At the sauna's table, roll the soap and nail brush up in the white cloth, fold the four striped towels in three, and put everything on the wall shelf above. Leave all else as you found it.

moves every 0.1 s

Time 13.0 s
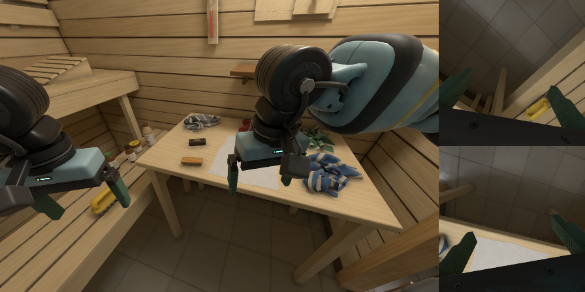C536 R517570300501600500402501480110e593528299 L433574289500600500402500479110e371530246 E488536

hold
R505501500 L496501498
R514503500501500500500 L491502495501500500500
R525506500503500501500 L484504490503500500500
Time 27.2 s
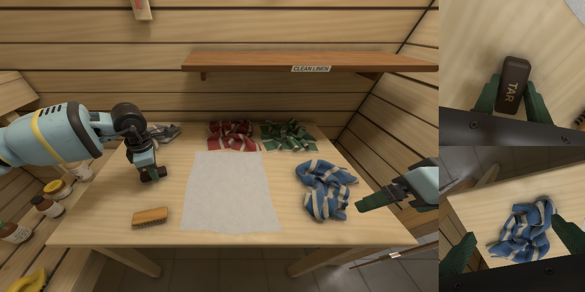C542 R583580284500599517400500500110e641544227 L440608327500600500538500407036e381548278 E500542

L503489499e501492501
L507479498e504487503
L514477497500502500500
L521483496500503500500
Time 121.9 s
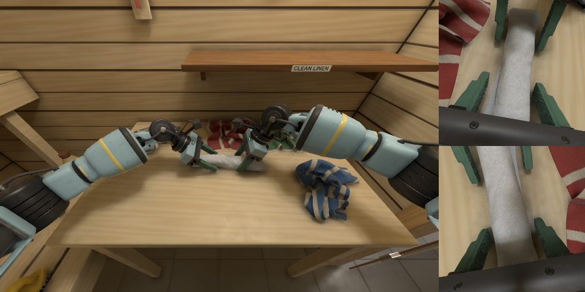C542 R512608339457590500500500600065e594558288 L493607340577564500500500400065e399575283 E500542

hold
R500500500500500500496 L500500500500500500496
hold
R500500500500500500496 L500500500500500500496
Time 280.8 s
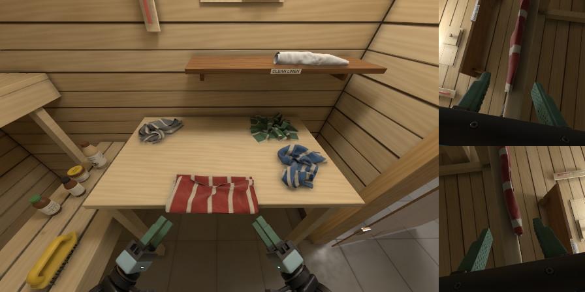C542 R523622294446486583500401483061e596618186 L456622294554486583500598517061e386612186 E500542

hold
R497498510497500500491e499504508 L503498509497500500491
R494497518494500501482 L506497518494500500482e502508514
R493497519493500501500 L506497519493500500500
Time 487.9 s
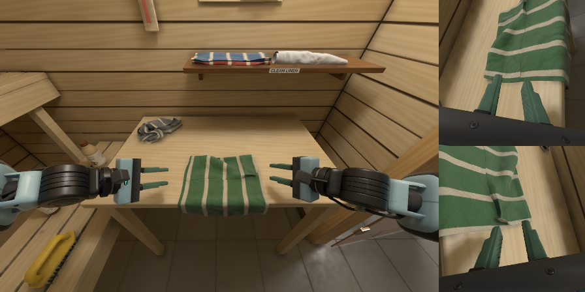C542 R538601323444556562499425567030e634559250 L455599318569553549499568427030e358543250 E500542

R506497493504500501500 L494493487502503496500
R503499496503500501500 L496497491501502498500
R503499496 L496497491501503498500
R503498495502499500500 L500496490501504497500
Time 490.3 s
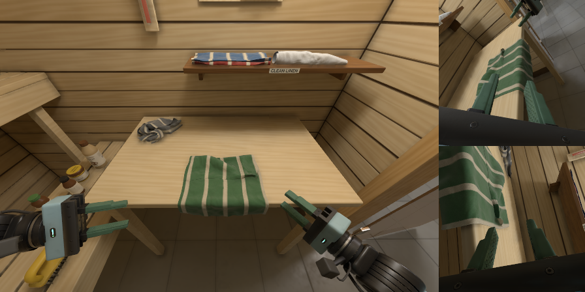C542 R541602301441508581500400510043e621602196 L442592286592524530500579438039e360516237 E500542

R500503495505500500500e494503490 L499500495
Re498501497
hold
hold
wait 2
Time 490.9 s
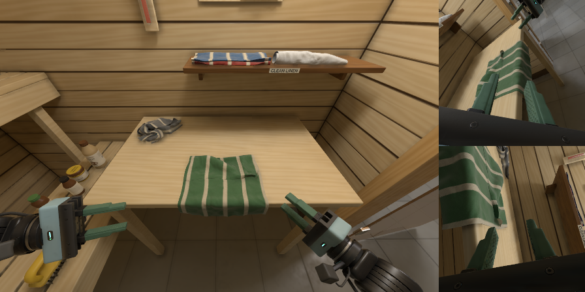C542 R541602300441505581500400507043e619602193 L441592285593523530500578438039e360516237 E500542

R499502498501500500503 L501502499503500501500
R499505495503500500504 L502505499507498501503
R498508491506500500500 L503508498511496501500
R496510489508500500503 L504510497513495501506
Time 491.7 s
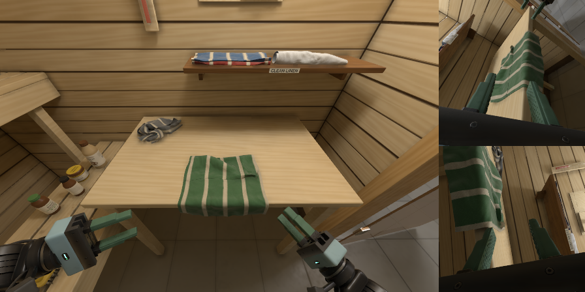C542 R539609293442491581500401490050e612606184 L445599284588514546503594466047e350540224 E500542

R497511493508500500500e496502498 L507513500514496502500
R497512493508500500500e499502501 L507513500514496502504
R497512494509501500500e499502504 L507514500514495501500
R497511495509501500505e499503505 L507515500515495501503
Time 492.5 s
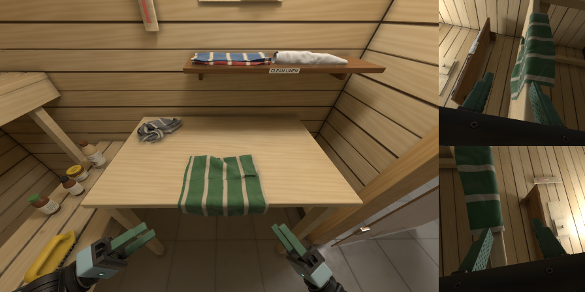C542 R536619289444471577500406465059e610609187 L451611284580493560501600510054e355578208 E500542

R497512499509500500500e497508514 L508515502514494499500
R497511500510500500503e498507517 L508515503514494497500
R497512500509500500500e498507518 L508516503514494497500
R497512501509500500500e498508519 L508516504514494497500
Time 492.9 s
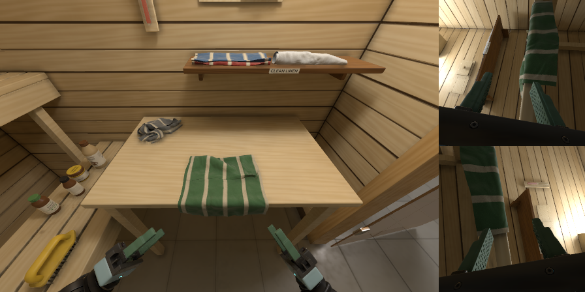C542 R535624289444460573500412452059e608612193 L454618285574478564502595531057e364595203 E500542

R497512501509500500500e497508520 L508516505514494497500
R497512502510500501500e496508521 L509517505514495497504
R498513502509500500500e494508521 L509518506514495497500
R498513502509500500500e494508521 L509519507514494497500
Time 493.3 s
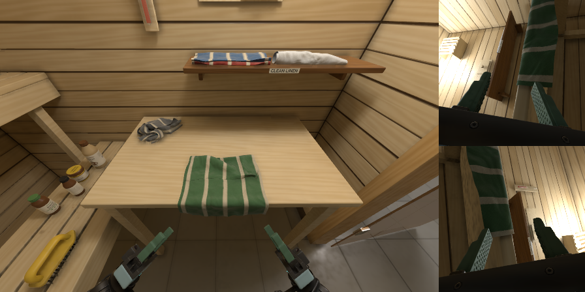C542 R534630289445450567501420440062e607616202 L458625287567461563503586551061e376609203 E500542

R497512503510500500500e492508523 L510518507514494497500
R497513504510500500500e490509524 L510519507514494497500
R497513505509500500500e489508524 L510519508514494496500
R497513505508501500500e489507524 L510519508513495497503
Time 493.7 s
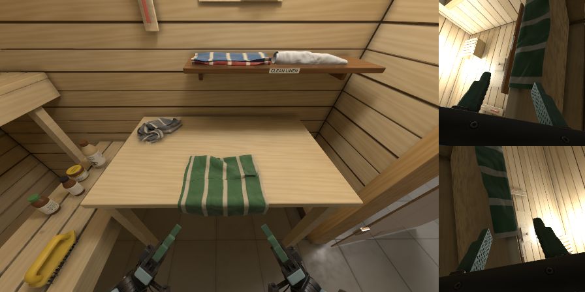C542 R533635290445441559501429429062e602620212 L462634290559444558502573568061e392621208 E500542

R498510504507501500500e490506520 L508516507511496498500
R499507503506500500500e492504515 L506512505508497498500
R499504502 L504506502
hold
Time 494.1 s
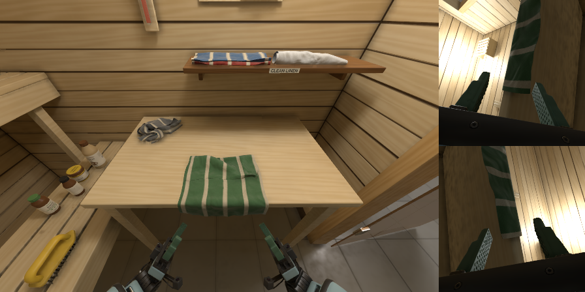C542 R532639292445436554500436423062e599621219 L465639292555435553501564577064e401626213 E500542

hold
hold
L500500501500499500500
hold
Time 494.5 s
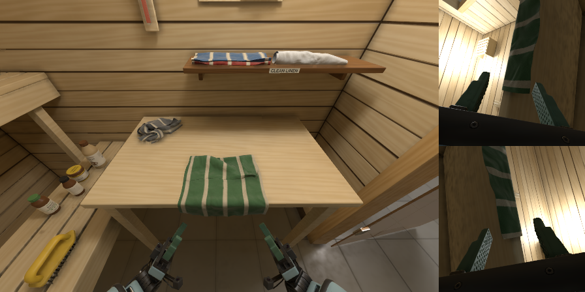C542 R532639292445436554500435424062e599621219 L465639292554436554500564577064e402626213 E500542

L500500500
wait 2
R500500504 L500500505
R499499509e500500510 L501499510
R497497514e500498516 L503498516
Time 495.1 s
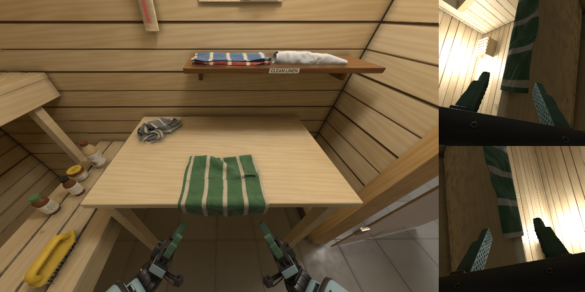C542 R532638294445436554500435424062e599621221 L465639294554435554500564577064e402626215 E500542

R496495516e501497519 L504499519
R496494516e502496518 L504497518
R496493514501501500500e503496516 L504496515499500500497
R496489511e503496511 L504493513
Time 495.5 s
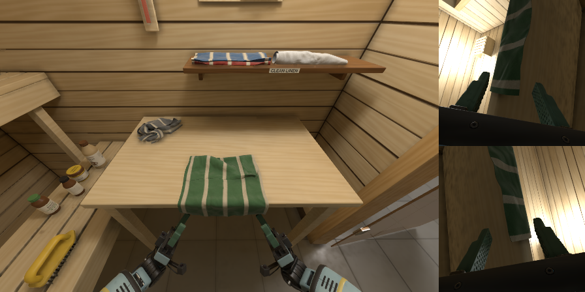C542 R530636300446436554500436423062e599620228 L467637302554436554500564577062e404627220 E500542

R496486510500500500496 L504490510500500500497
R496484508 L504485508
R496484506500500500478 L504484506500500500478
R497489503499500500500 L503488501499500500500
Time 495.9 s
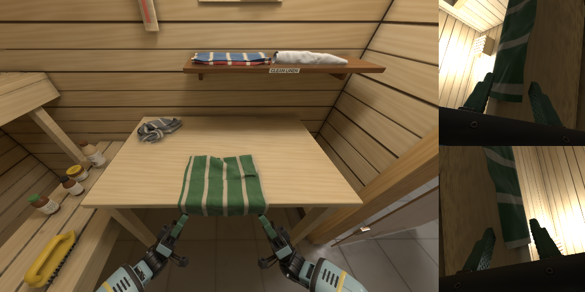C542 R528630304446436554500436423044e601618230 L469632305554436554500564577045e404626221 E500542

R498495501499500500468 L502495496498500501468
R498499499498500500500 L501499494498500500500
R499501498497500500478 L500501494497500500490
R500502497497500500500 L500502495497500500494
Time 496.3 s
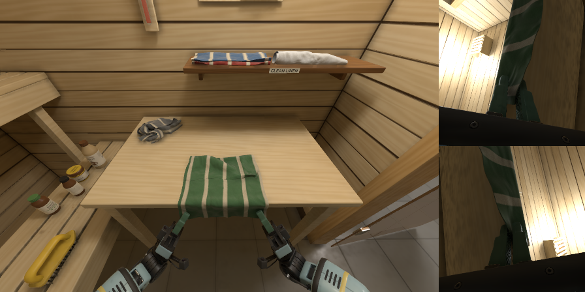C542 R528629303446437556500433425002e603618229 L469631303555438556500567574013e402626218 E500542

R500502497498500500500 L500502497498500500494
L500502499499500500495
R500501500
hold
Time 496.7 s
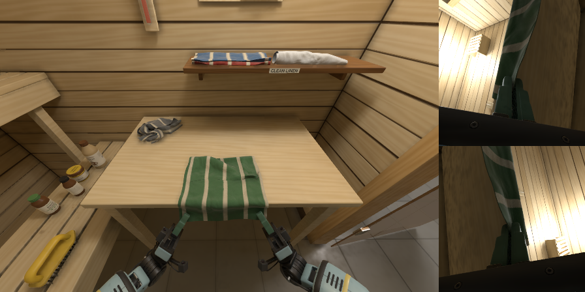C542 R528629303446438557500432427002e603618228 L469631303555439557500568573003e401626217 E500542

hold
hold
hold
hold
B499500500
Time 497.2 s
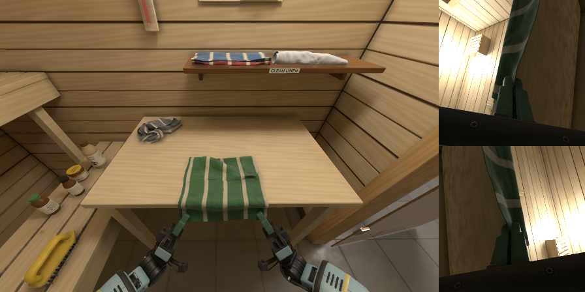C542 R528629303446438557500432426002e603618228 L469631303555439557500568573002e401626217 E500542

B490500500
B476500499
B465500499
B465500499
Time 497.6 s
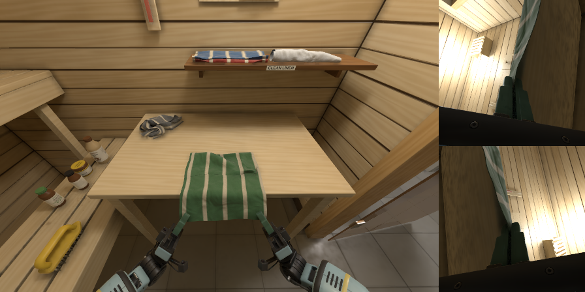C542 R528629303446438557500432426002e603618231 L469631303555439557500568573002e402626219 E500542

B476500500
L500501503
hold
hold
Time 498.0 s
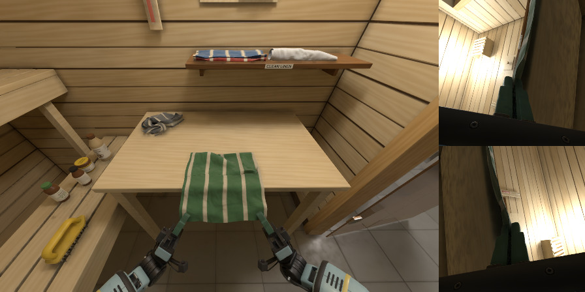C542 R528629303446438557500432427002e603618227 L469631303555439557500568573002e402626216 E500542

hold
hold
hold
hold
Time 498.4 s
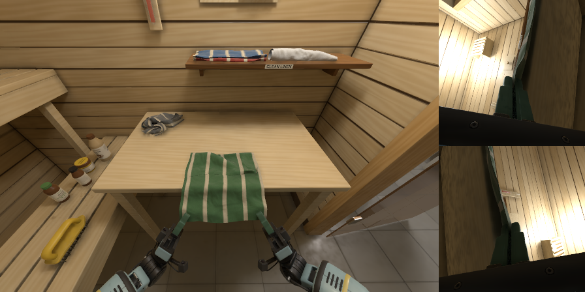C542 R528629303446438557500432427002e603618228 L469631303555439557500568573002e402626217 E500542

R500498496497499499500 L500497496497501501500
R500496492494497498500 L500494492494502502500
R500493487491496497500 L500491487491504503500
R499491484488495496500 L500489484488505503500
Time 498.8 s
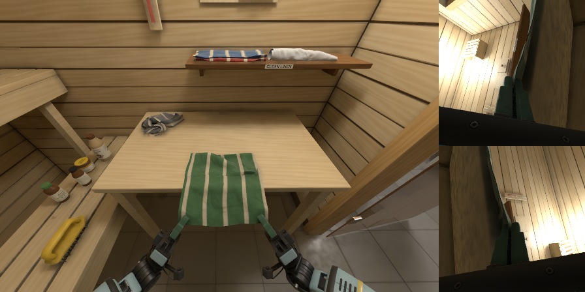C542 R528627299441447561500425434002e608615225 L469628299559447561500576566002e396623212 E500542

R499490483487494496500 L500488482487506504500
R499490483487494496500 L500488482487506504500
R499490484486494496500 L500488484487506504500
R499490484486494496500 L501488485487505504500
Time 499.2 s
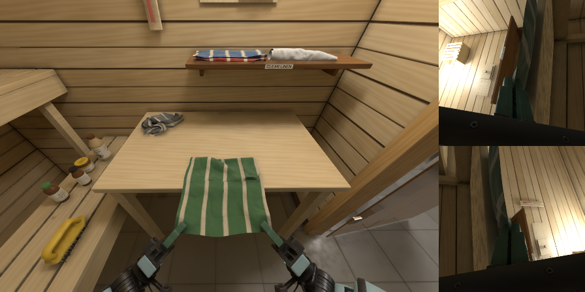C542 R527623292433464564500413451002e619606220 L469623291567463564500587549002e384616205 E500542

R499489485487493497500 L501488485487506503500
R499489485487493498500 L501488485487507503500
R499489486487493498500 L501488486487507502500
R499489487487493498500 L501488487487507502500
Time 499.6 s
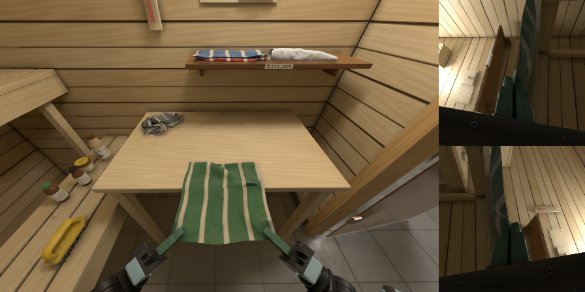C542 R527618285425479563501405469002e627596217 L470618285574479563501595531002e375607202 E500542

R498488487487492498500 L501488487487508502500
R498488488488492498500 L501488488487508502500
R499490490490494498500 L501491490489506502500
R500492493493496499500 L500494493493504501500
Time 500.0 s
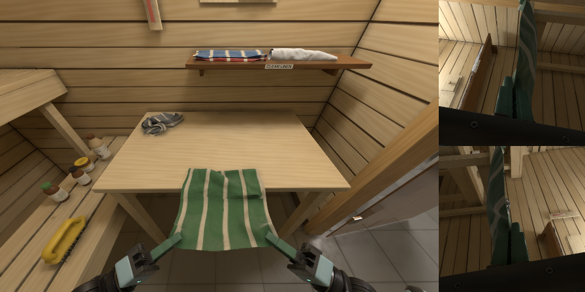C542 R526614281419490558500401484002e633586218 L471613281581491559500599515002e367599204 E500542

R500496496496498499500 L500496497496502500500
hold
L500500500
hold
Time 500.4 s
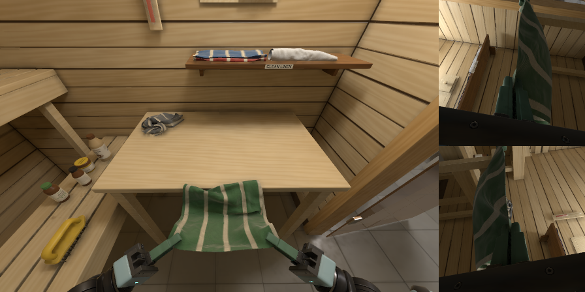C542 R526613280418493557500401488002e634584218 L471612280582493557500599512002e366597204 E500542

hold
hold
hold
hold
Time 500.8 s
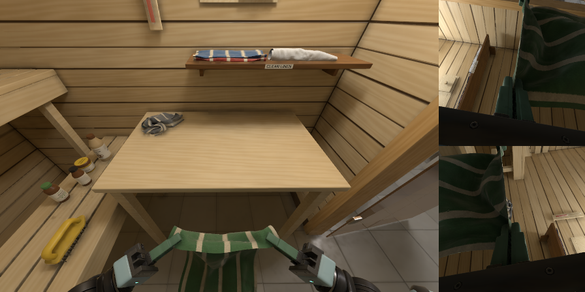C542 R526613280418493557500401488002e634584218 L471612280582493557500599512002e366597204 E500542

hold
hold
hold
hold
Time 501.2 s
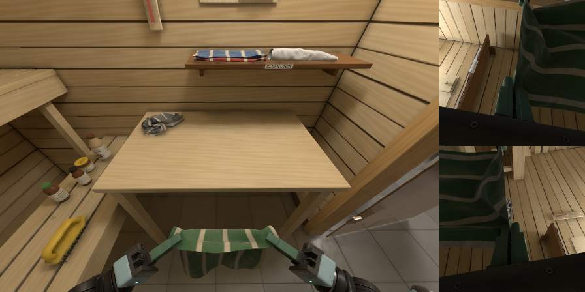C542 R526613280418493557500401488002e634584218 L471612280582493557500599512002e366597204 E500542

hold
hold
hold
hold
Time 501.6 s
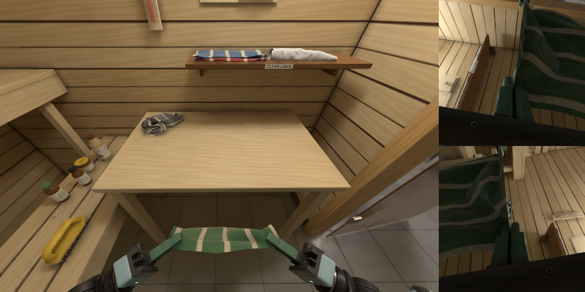C542 R526613280418493557500401488002e634584218 L471612280582493557500599512002e366597204 E500542

hold
hold
hold
hold
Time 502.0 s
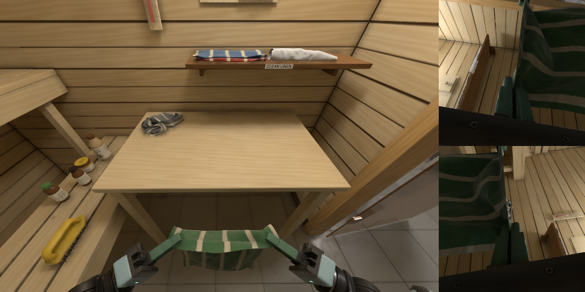C542 R526613280418493557500401488002e634584218 L471612280582493557500599512002e366597204 E500542

hold
hold
hold
hold
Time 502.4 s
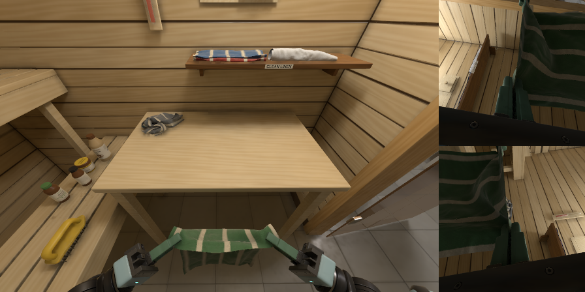C542 R526613280418493557500401488002e634584218 L471612280582493557500599512002e366597204 E500542

hold
hold
hold
hold
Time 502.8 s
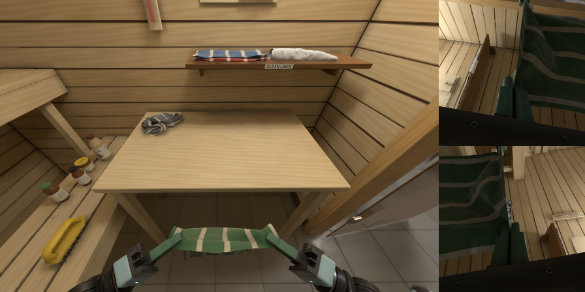C542 R526613280418493557500401488002e634584218 L471612280582493557500599512002e366597204 E500542

hold
hold
hold
hold
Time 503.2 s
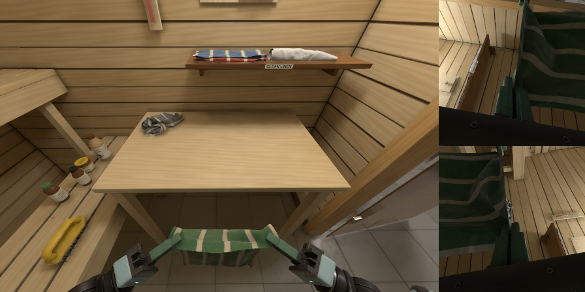C542 R526613280418493557500401488002e634584218 L471612280582493557500599512002e366597204 E500542

hold
hold
hold
hold
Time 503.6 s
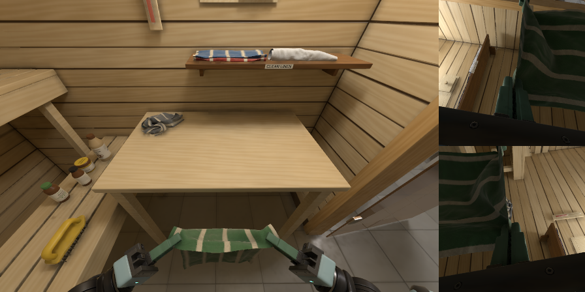C542 R526613280418493557500401488002e634584218 L471612280582493557500599512002e366597204 E500542

hold
hold
hold
hold
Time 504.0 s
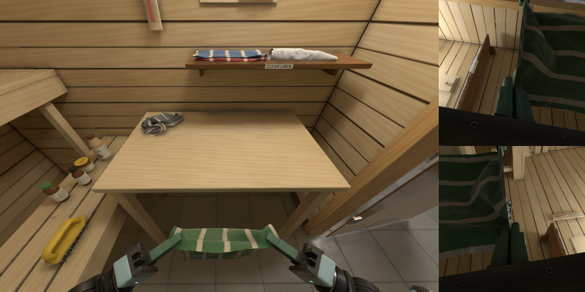C542 R526613280418493557500401488002e634584218 L471612280582493557500599512002e366597204 E500542

hold
hold
hold
hold
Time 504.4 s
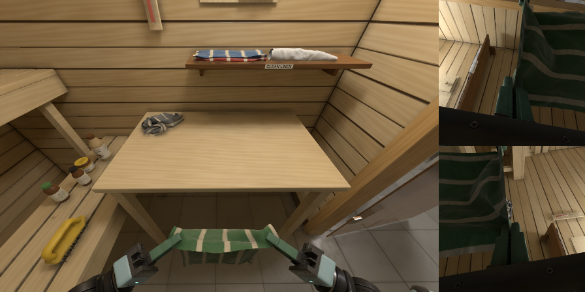C542 R526613280418493557500401488002e634584218 L471612280582493557500599512002e366597204 E500542

hold
hold
hold
hold
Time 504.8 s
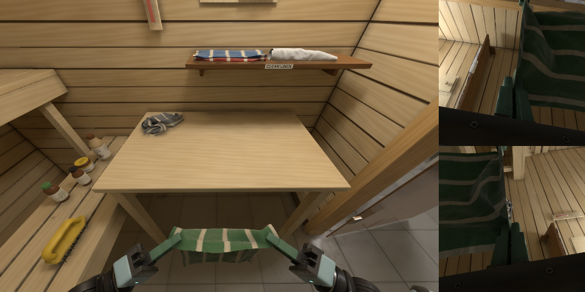C542 R526613280418493557500401488002e634584218 L471612280582493557500599512002e366597204 E500542

hold
hold
Re498504492
Re497507486
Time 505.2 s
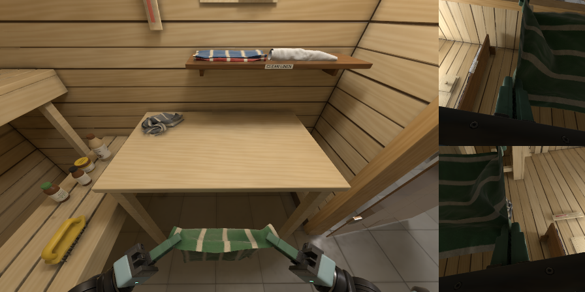C542 R526613280418493557500401488002e634585216 L471613280582493557500599512002e366597204 E500542

Re496508486
R501500500e496508487
Re496507487
Re495507487
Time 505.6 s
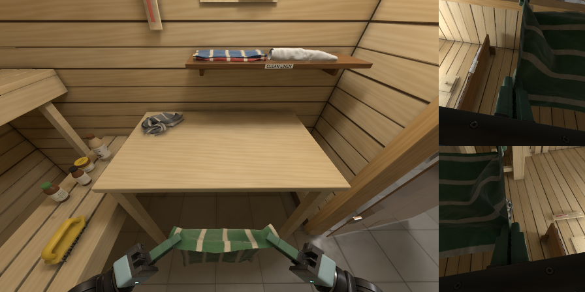C542 R526612280418493557500401487002e632588211 L471612280582493557500599512002e366597204 E500542

Re495507488
R500497504497500500500 L499497503497500500500
R500492508494500500500 L498491508494500500500
R500486514490500500500 L498486514490500500500
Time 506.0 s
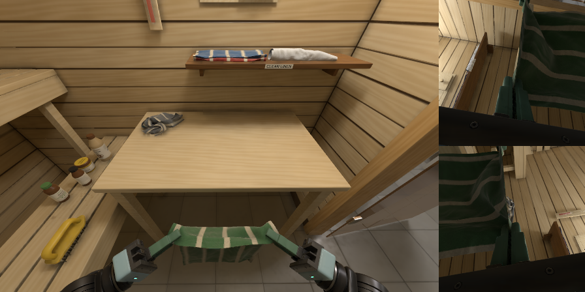C542 R526610283418496557500400494002e631590208 L470610282582496558500600506002e365597205 E500542

R499482518486500501500 L498483518487500501500
R499481519485500501500 L498482519485500501500
R499483518485500500500 L498482518485500500500
R500485517484500500500 L498484517485500499500
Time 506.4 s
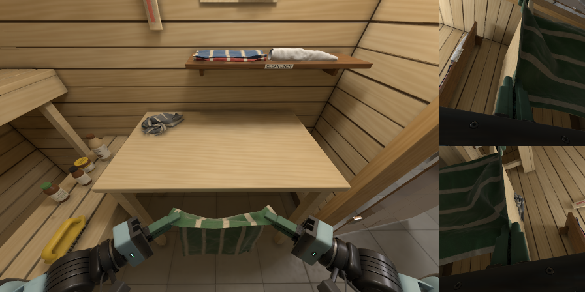C542 R525603291418509556500401516002e631591211 L470602290582509557500599484002e365597210 E500542

R501486516484500500500 L499487516484500500500
R501488516485500500500e497505516 L500488515484500500500
R500489515485500500500e497503519 L500489515484500500500
R500490514484501500500e497502521 L499490514485500500500
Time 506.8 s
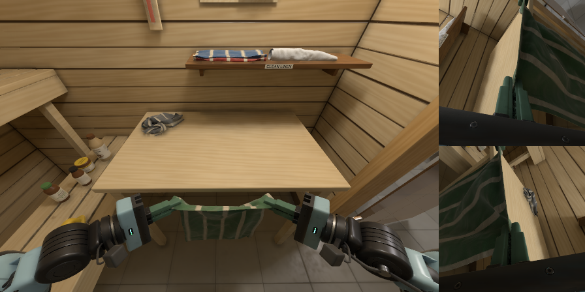C542 R525598297418522552500408538002e629594217 L470598297582523553500592461002e366598218 E500542

R501490513484501500500e497501522 L499491513485500500500
R501491513484500501500 L499492512484500500500
R501492512484500501500 L500492512484500500500
R501493511485501499500 L500493512484499501500
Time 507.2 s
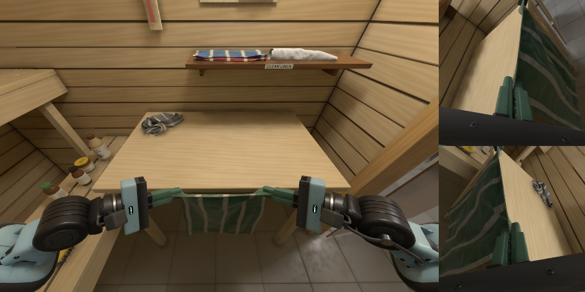C542 R526594303418534546500420559002e628594227 L470594302581535547500581441002e367598229 E500542

R501494511485502497500 L499494511485498502500
R501494511485503497500 L499494510485497504500
R501495510485503496500 L499495510485497504500
R501496509485503496500 L499495510486497504500
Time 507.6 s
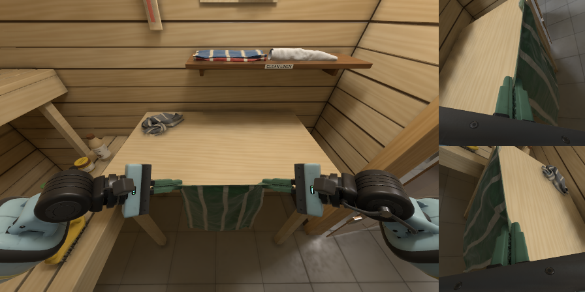C542 R526592307422548540499435576002e625594238 L469592307577549540499565424002e371597241 E500542

R501496509485503496500 L498496509486497504500
R501496509485503496500 L499497509485496505500
R501496509485503495500 L499497509485496505500
R501497509485503495500 L499497509485497505500
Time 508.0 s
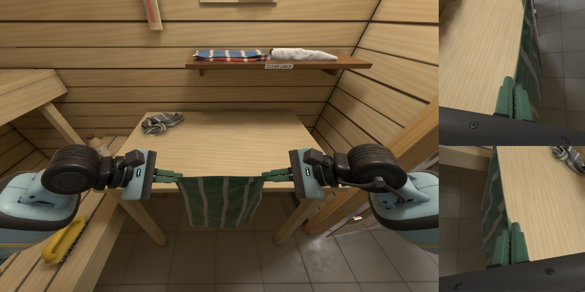C542 R526590311428561531499453588002e621591250 L469591311572562532499547412002e375594252 E500542

R501497510485503496500 L499497510485497504500
R501498510486503495500e491488525 L499497510485497505500
R501498510486502494500e490485526 L499497510486498506500
R502498511486502493500 L498498511486499507500
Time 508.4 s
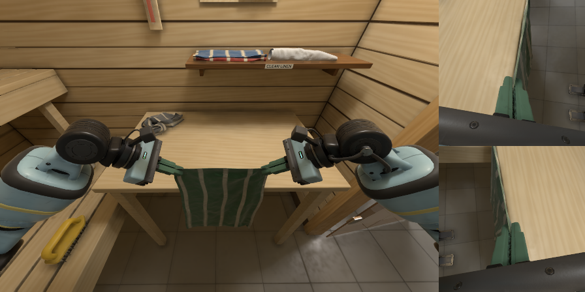C542 R527590316434573519499473596002e616587261 L468589316565573520499527404002e380590263 E500542

R501498511486501493500 L498498511486499507500
R501498511486501493500 L499498511486499507500
R501498511486501493500 L499498511486498507500
R501499509488501494500 L499499510489498506500
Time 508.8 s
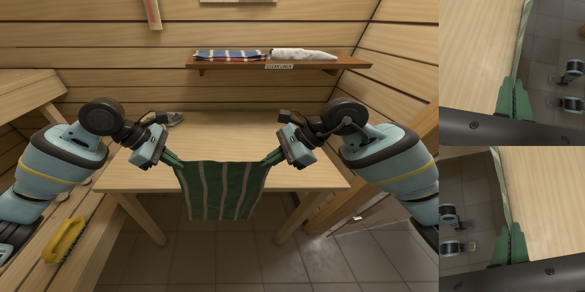C542 R527589321443582504499494600002e609581271 L468589320557582505500506400002e387584273 E500542

R500499507491501496500 L499499507492499505500
L500499503495500503500
R500499501499500499500
R501500500 L500500500
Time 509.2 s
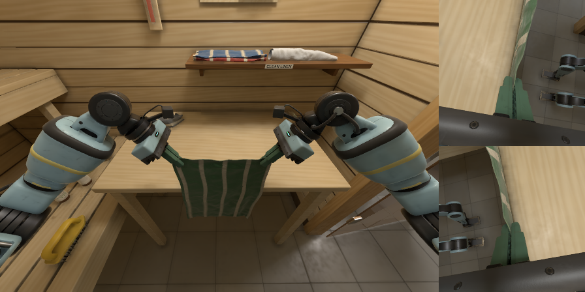C542 R527589322445584500499500600002e606579275 L468589322554584500500500400002e390582277 E500542

hold
hold
B507500500
B520500499
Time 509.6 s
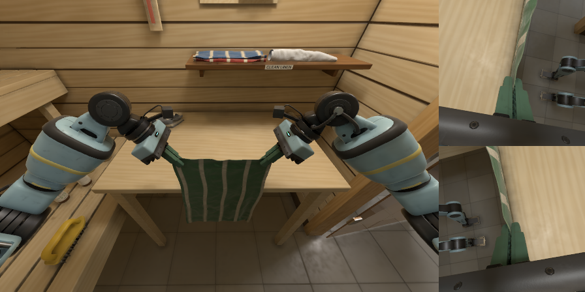C542 R527588322445584501499499600002e606580275 L468588322554584501500501400002e390582277 E500542

R500501502499500500500 B533499499
B539499499
B533499499
B518499499
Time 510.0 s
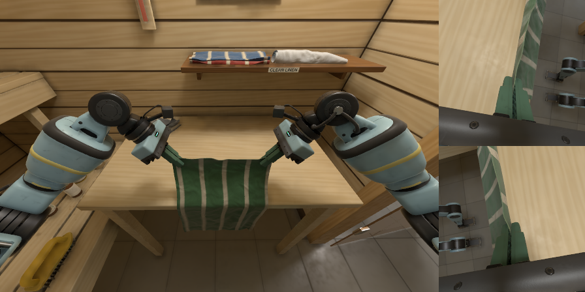C542 R527589322445584499499501600002e606579274 L468589321554584500500500400002e390581275 E500542

hold
hold
hold
R500501502
